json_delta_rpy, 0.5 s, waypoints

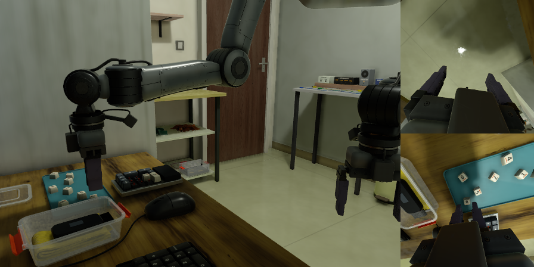R 377 -578 50, 0 0 -100, -76 -65 0, 24. L 321 -10 20, 0 0 -100, 0 -100 0, 94. Base. Camera 910 -208 308, -94 -23 -24, -23 97 -1

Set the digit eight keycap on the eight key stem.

{"right": {"position": {"x": -0.6, "y": 0.1, "z": -29.0}, "rotation": {"roll": 0.1, "pitch": -0.4, "yaw": 0.0}, "grip": 0.14}, "left": {"position": {"x": 0.1, "y": 0.0, "z": -0.3}}, "base": {"forward": 0.1, "left": -0.1, "turn_left": 0.0}}
